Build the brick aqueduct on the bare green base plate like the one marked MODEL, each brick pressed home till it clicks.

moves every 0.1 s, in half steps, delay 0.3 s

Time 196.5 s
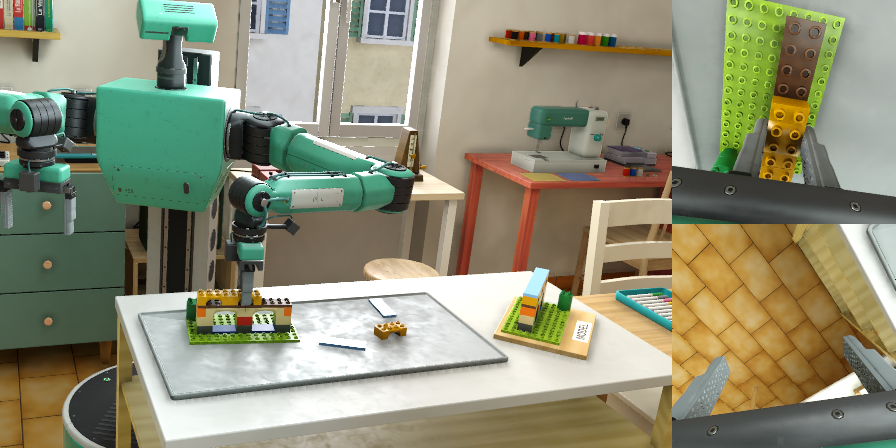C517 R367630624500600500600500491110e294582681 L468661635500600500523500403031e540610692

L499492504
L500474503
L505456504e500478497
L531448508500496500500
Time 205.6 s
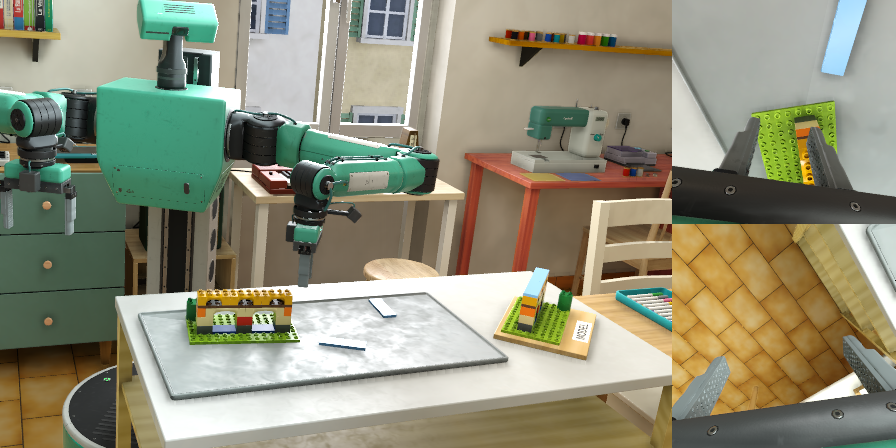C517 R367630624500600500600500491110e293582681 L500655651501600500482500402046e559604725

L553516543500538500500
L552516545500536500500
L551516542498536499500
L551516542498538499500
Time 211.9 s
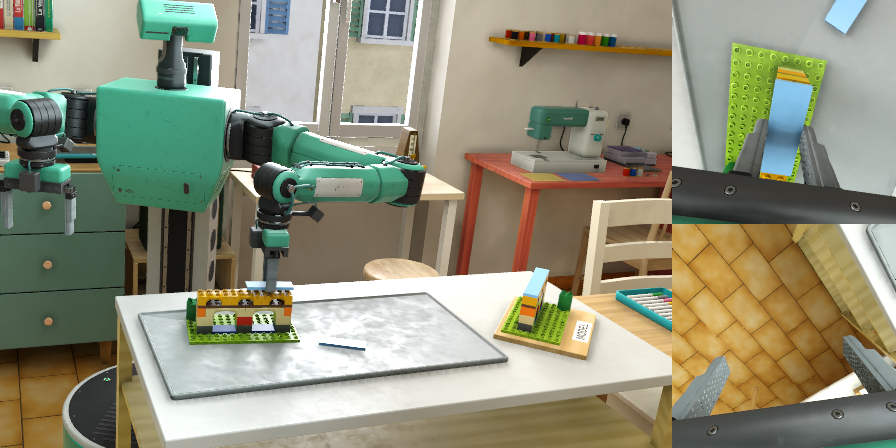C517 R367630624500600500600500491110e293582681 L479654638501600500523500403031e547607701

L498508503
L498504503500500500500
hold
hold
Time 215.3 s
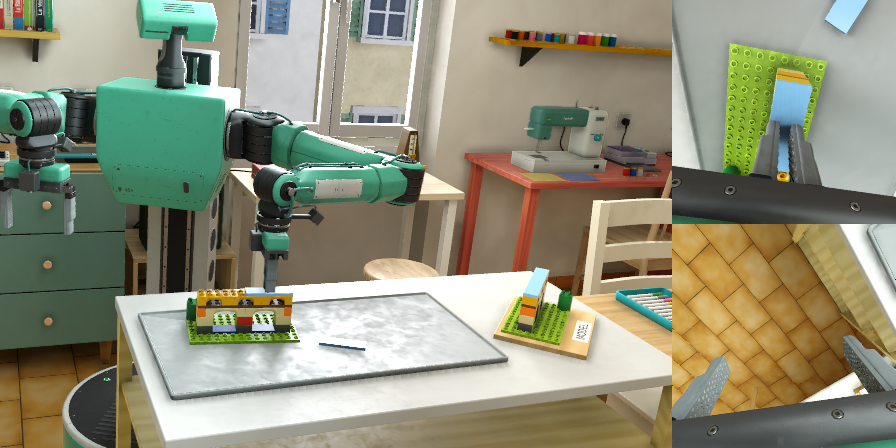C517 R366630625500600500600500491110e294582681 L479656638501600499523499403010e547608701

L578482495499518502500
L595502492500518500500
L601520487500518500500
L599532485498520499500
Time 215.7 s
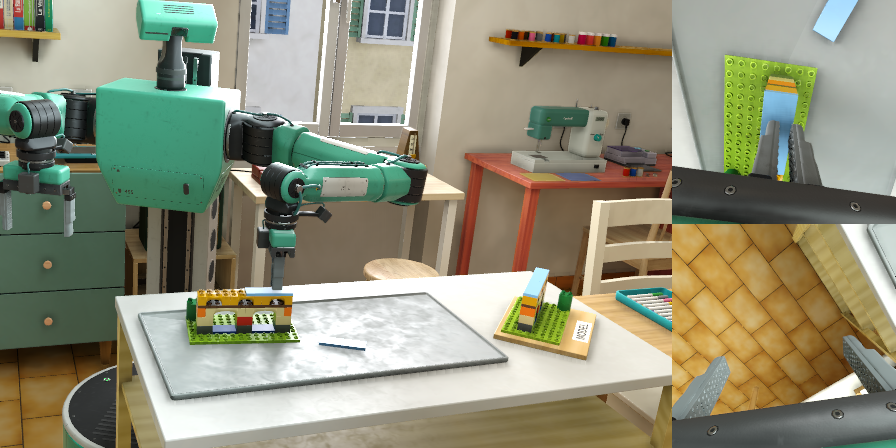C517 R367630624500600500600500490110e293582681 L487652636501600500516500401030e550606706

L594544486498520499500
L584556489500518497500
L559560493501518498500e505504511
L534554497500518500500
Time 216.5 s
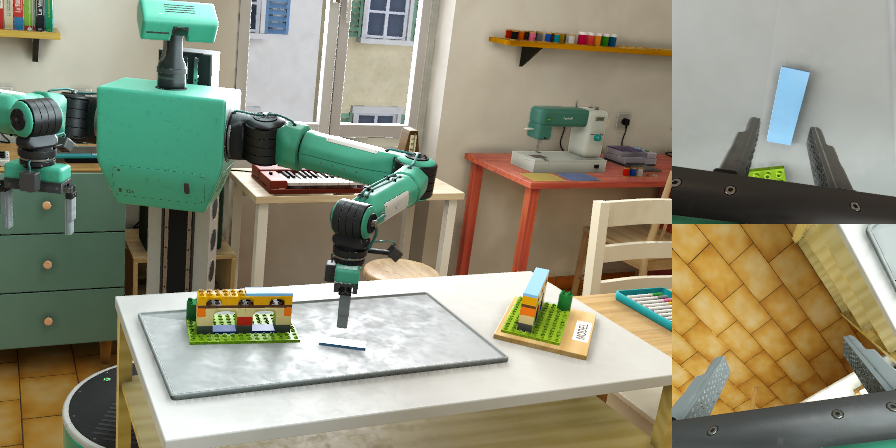C517 R367630624500600500600500491110e293582681 L519669632500600501489501401046e556608717

L497524500500498500500
L498548499
L500548500
L500530500
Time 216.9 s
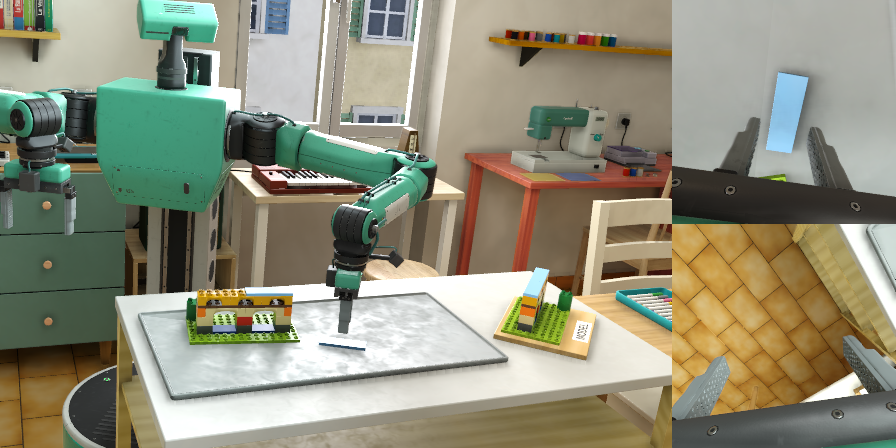C517 R367630624500600500600500491110e293582681 L519670631501600500488500401046e556608717

L498514503
hold
hold
L499496502500500500460
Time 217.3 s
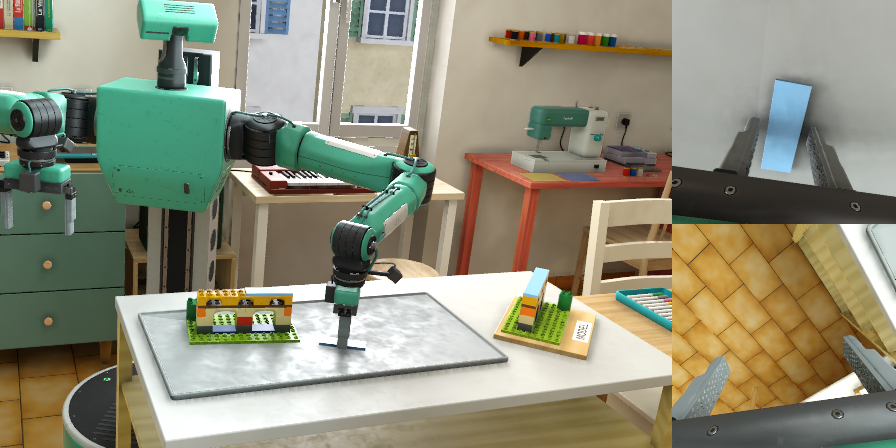C517 R367630624500600500600500491110e293582681 L519679631500600500489500401046e555610716

L499496502500500500460
L499498502500500500461
L499498502
hold
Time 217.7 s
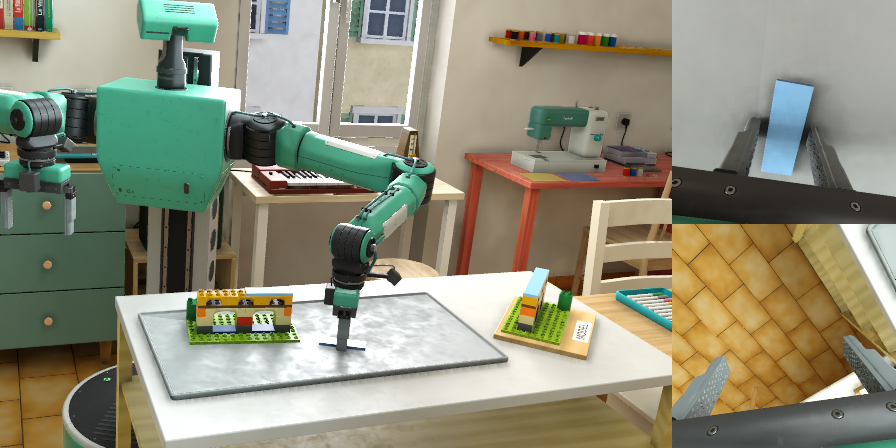C517 R367630624500600500600500491110e293582681 L519679631500600500489500401031e555610716

hold
L499486502
L496468502
L489436502498496499500
L476410502498490499500
L457400501500488500500
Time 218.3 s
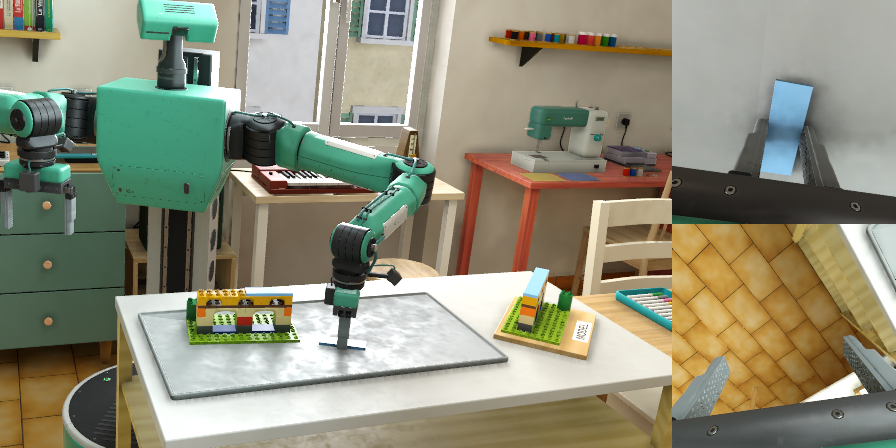C517 R367630624500600500600500491110e293582681 L519678631500600501489501401031e555610716

L439406503502488501500
L426418501502488501500e482484460
L417428502500488500500e478484455
L407438502500490500500e473488448
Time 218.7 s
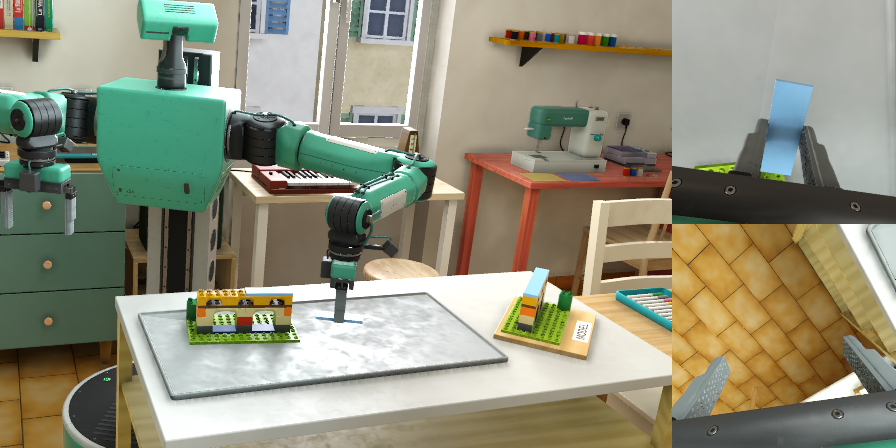C517 R367630624500600500600500491110e293582681 L513660631501600500496500400031e554607714

L402446503500490500500e468488442
L397456502500488500500
L396466501500488500500
L392478503502488501500
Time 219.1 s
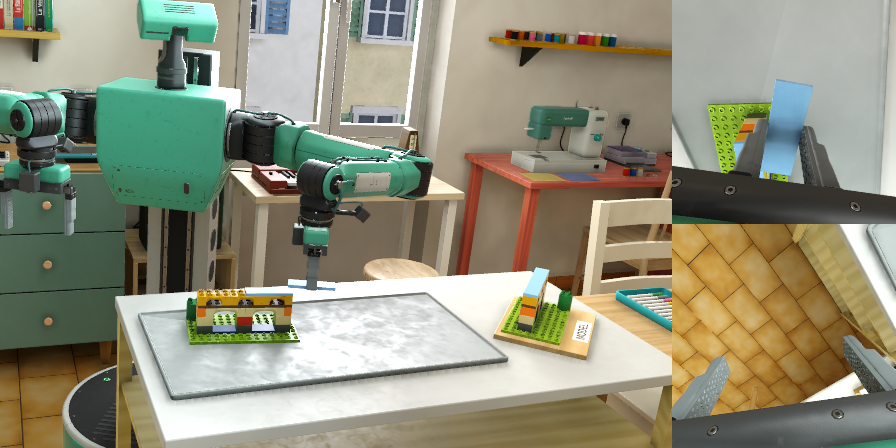C517 R367630624500600500600500491110e293582681 L495646631501600500504500400031e549603704

L390488502502488501500
L393508502499490502500
L402530503499490502500
L427552502500488500500
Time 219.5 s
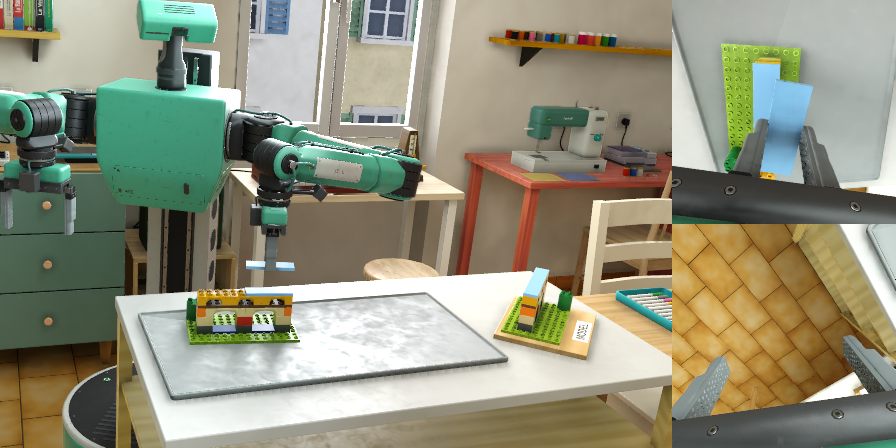C517 R367630624500600500600500491110e293582681 L474640632501600500513500401031e539603691

L457562501500488500500e476520478
L482550502
L493530503
L498512503
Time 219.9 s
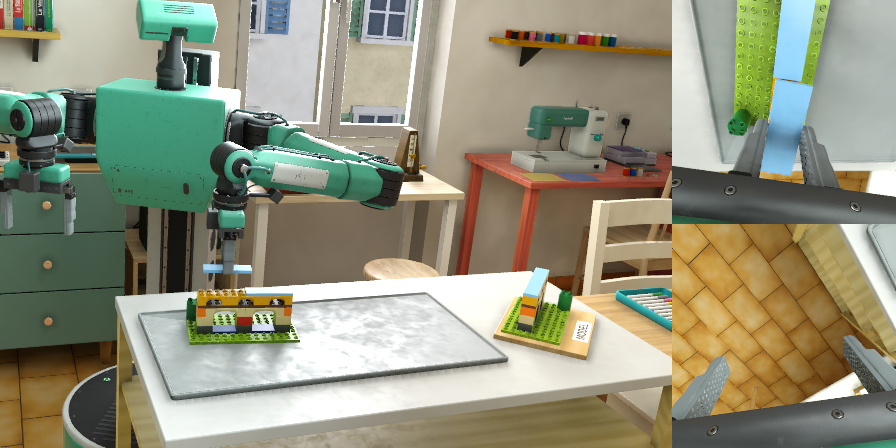C517 R367630624500600500600500491110e293582681 L456648632501600500521500402031e531607683

hold
hold
hold
L506504502
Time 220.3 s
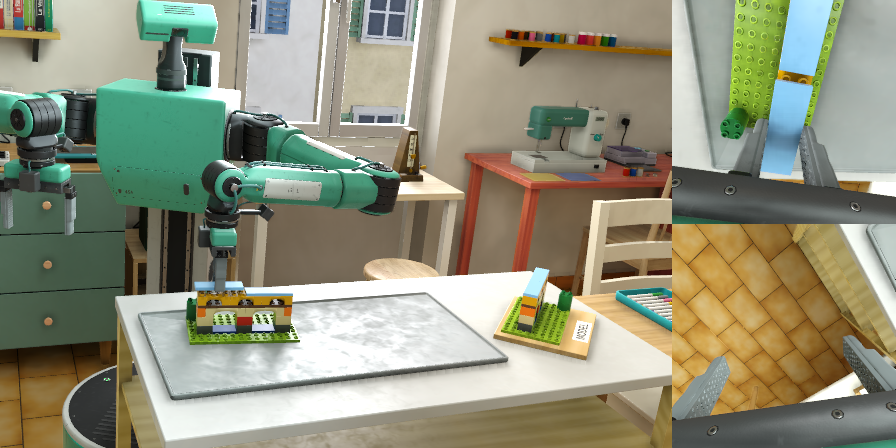C517 R367630624500600500600500491110e293582681 L454654632501600500523500403031e531608683

L509508501
L508510503
L503506502
L500504503
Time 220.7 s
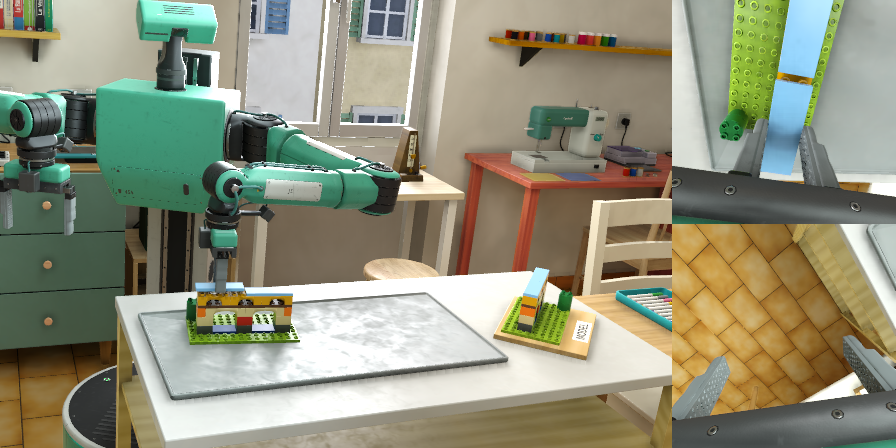C517 R367630624500600500600500491110e293582681 L455655632501600500523500403031e532609684

L499502502
hold
hold
L499500502500500500510
L499500502500500500507
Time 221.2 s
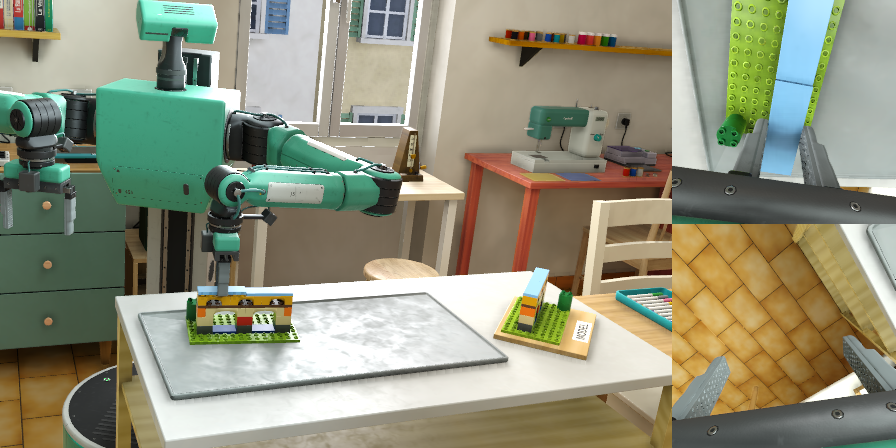C517 R367630624500600500600500491110e293582681 L456656632501600500523500403031e532609684

L499500502
hold
L499492504
L499482504
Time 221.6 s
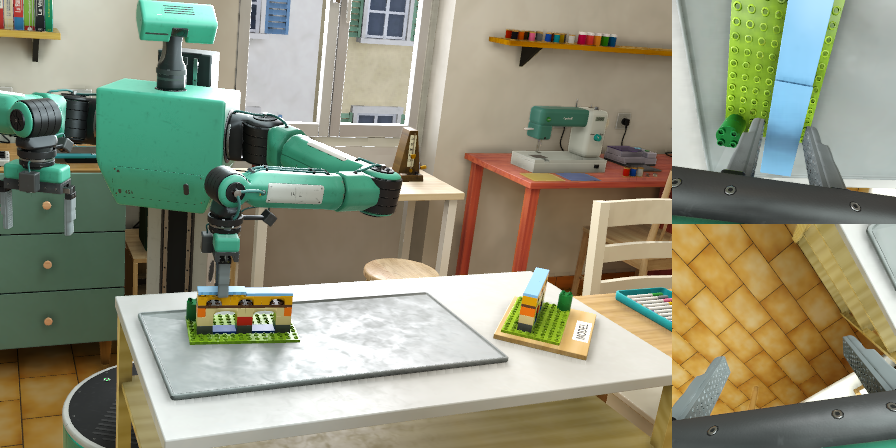C517 R367630624500600500600500491110e293582681 L456657632501600500523500403038e532609684

L499480502
L499486502
hold
hold
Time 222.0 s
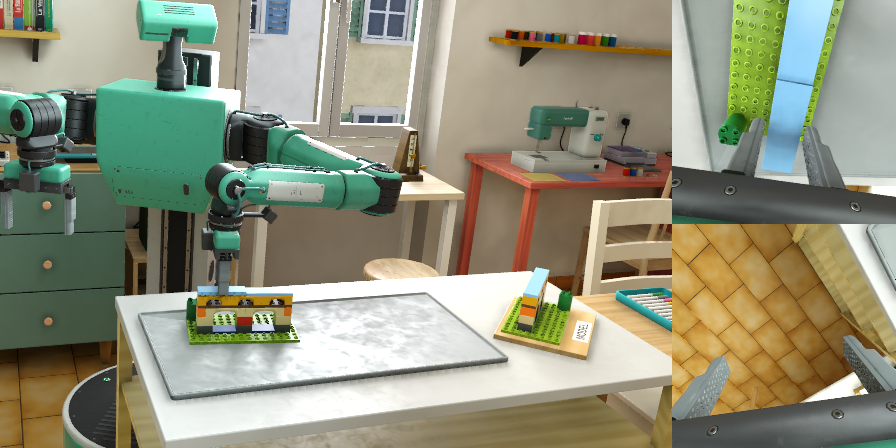C517 R367630624500600500600500491110e293582681 L456654632501600500523500403038e532608684

L499498502498500499472
hold
hold
hold
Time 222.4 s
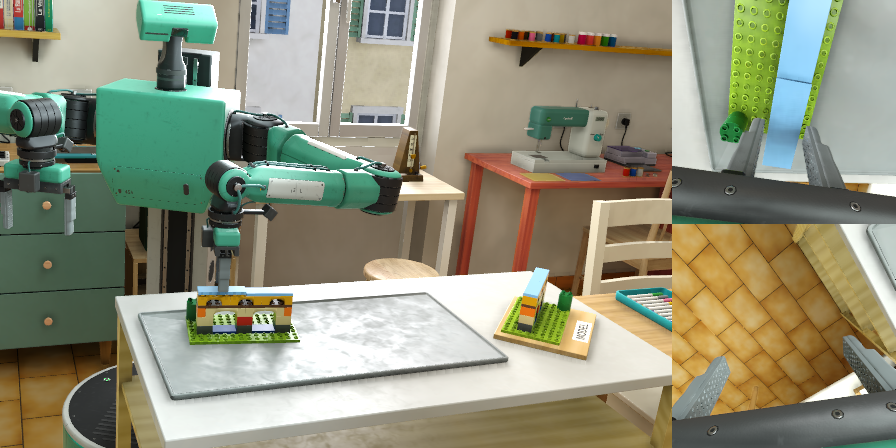C517 R367630624500600500600500491110e293582681 L456654632501600500523500403029e532608684

hold
L500506503
L500514503
L500524503
L499532502
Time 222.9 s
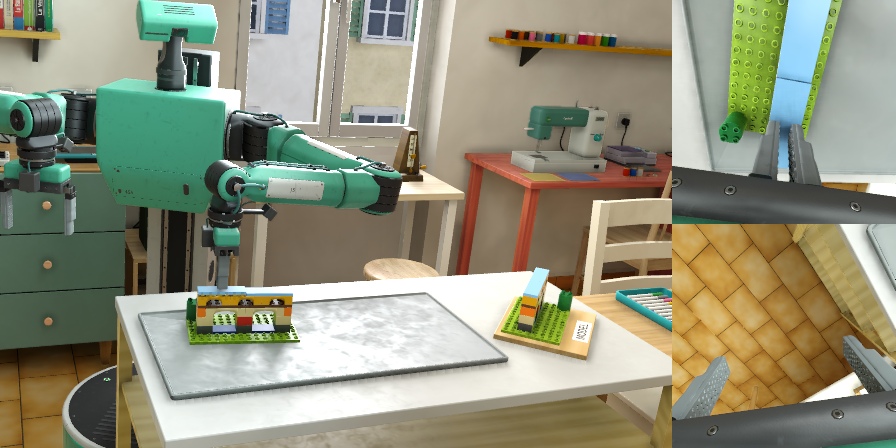C517 R367630624500600500600500491110e293582681 L456654632501600499523499403010e532608684

L499542502
L499548502
L499546502
hold
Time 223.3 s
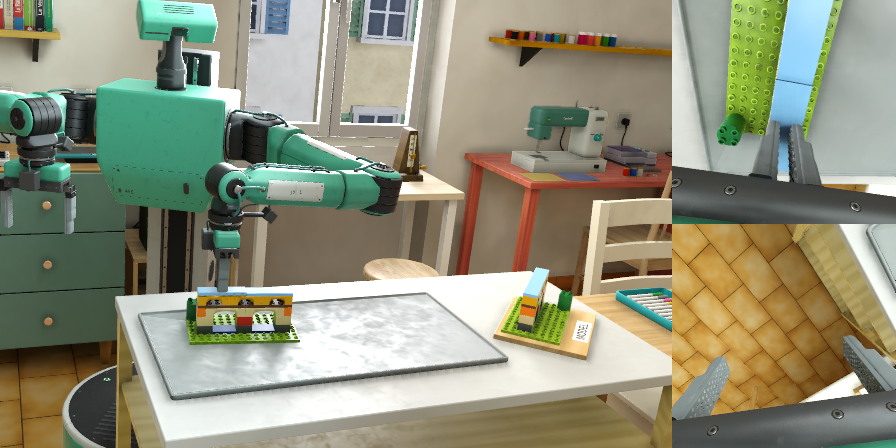C517 R367630625500600500600500491110e294582681 L456656632501600498523498403010e533609684

hold
hold
L500518503
L501490506
L508472523
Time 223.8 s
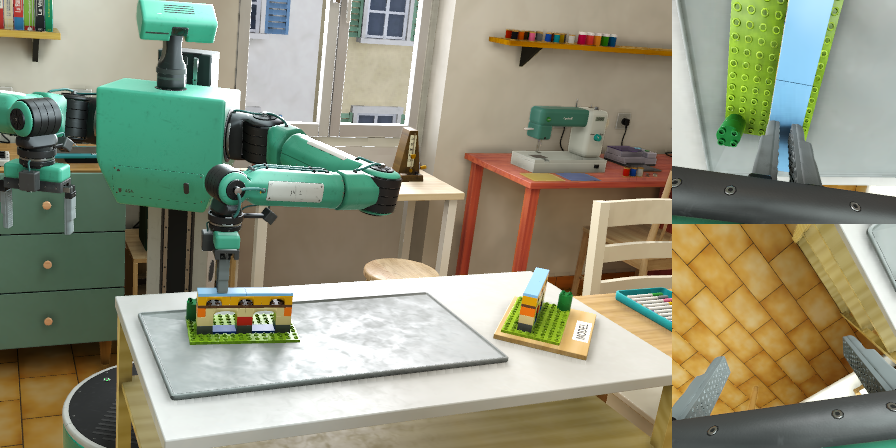C517 R367630625500600500600500491110e294582681 L456656632501600499523498403010e532610684

L520456544499500502540
L529446563499500502540e537472537
L533444571500500500540
L536444570500500500540
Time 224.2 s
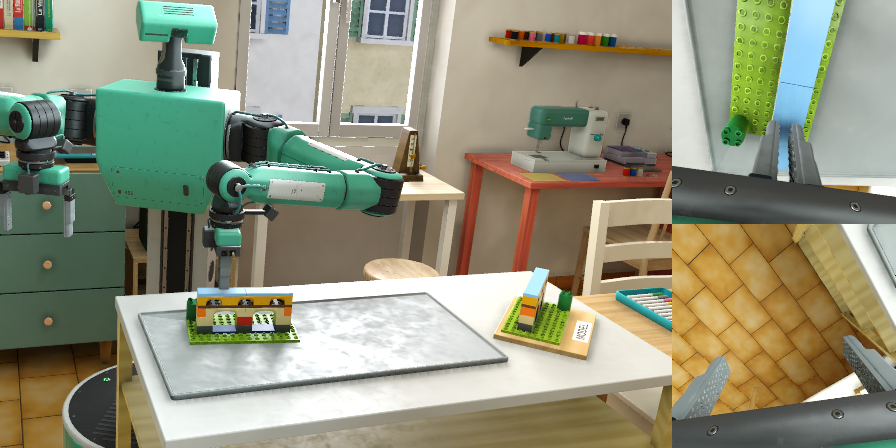C517 R367630623500600500600500490110e293582681 L458652636501600500523500403019e535608687

L536444570502500501540
L535444572502500501531
L533444571
L530452561
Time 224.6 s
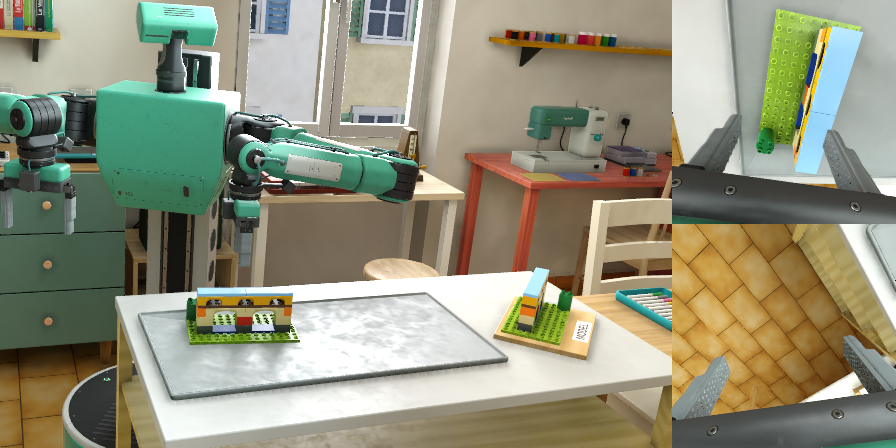C517 R367630624500600500600500491110e294583681 L466640650500600499523499403100e544603697

L523462546
L511478525
hold
hold
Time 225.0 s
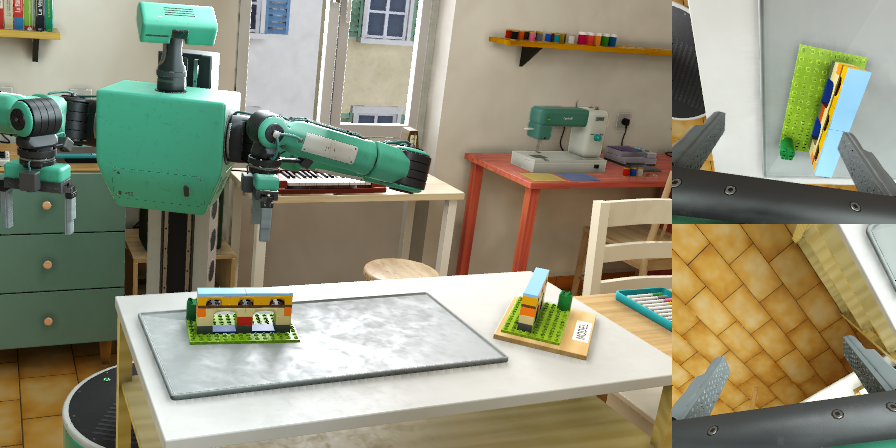C517 R367630624500600500600500491110e294583681 L472631662500600499523500403110e550600706

hold
hold
hold
hold
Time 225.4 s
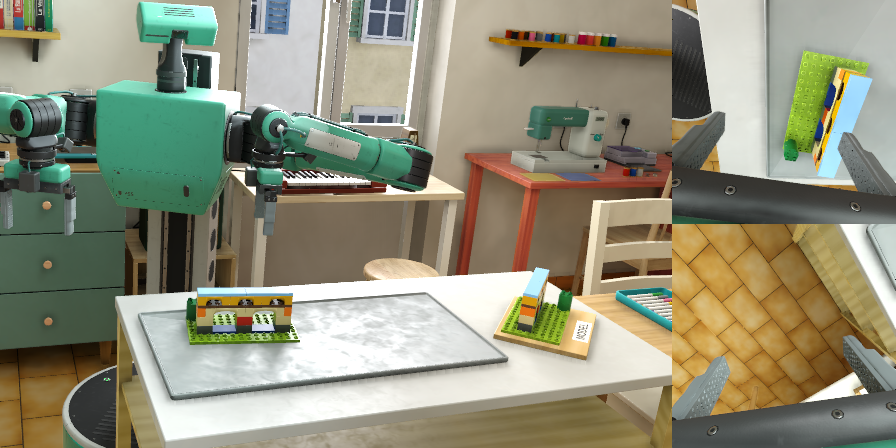C517 R367630624500600500600500491110e294583681 L473630663500600500523500403110e551600707

hold
hold
hold
hold
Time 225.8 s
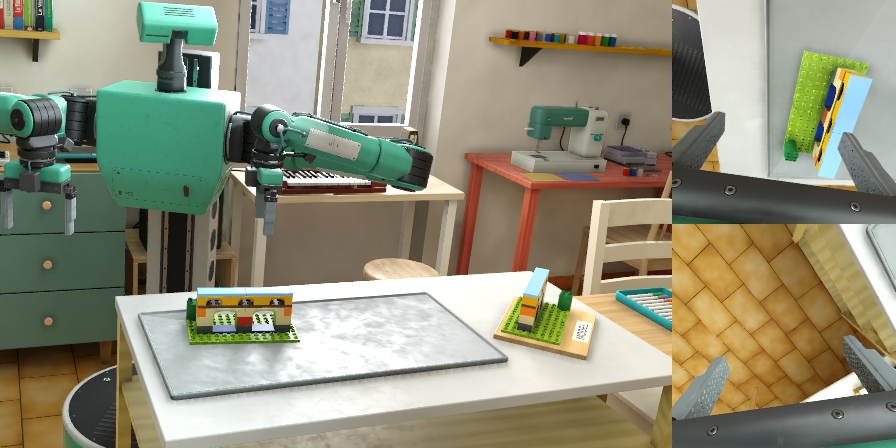C517 R367630624500600500600500491110e294583681 L473630663500600500523500403110e551600707

hold
hold
hold
hold
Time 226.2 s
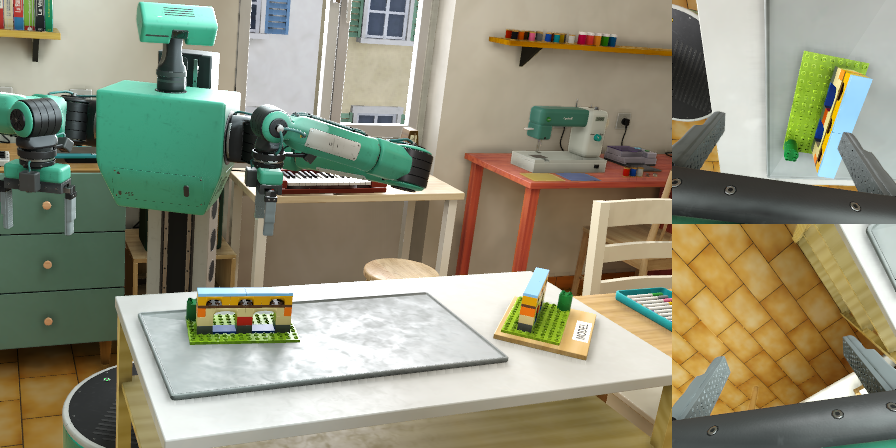C517 R367630624500600500600500491110e294583681 L473630663500600500523500403110e551600707

done
